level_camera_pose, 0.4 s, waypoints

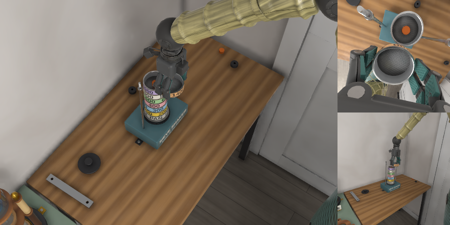R 10 1134 789, 0 100 0, 58 0 82, 78. Camera 1458, 0 86 52, 100 0 0
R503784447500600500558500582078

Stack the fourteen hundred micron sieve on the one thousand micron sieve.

R495780457500600500558500582068
